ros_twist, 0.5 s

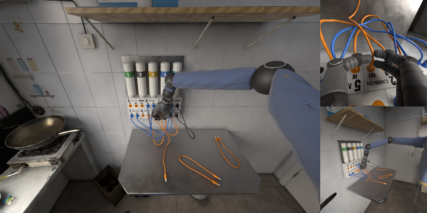R 891 111 208, 16 25 -95, -23 95 21, 2, tips 0 -15 159, 15 8 160, -15 11 160. Base. Head 7 31. Camera 145 7 772, 85 11 -51, 13 -99 0

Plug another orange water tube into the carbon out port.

twist: {linear: {x: 0.006, y: 0.004, z: -0.004}, angular: {x: 0.00, y: 0.00, z: 0.00}}
gripper: {position: 0.000}
thumb: {thumb_x: 0.000, thumb_y: 0.000, thumb_z: 0.000}
index: {index_x: 0.000, index_y: 0.000, index_z: 0.000}
middle: {middle_x: 0.000, middle_y: 0.000, middle_z: 0.000}
cmd_vel: {linear: {x: 0.000, y: 0.000}, angular: {z: 0.000}}
head: {pan: 0.00, tilt: 0.00}
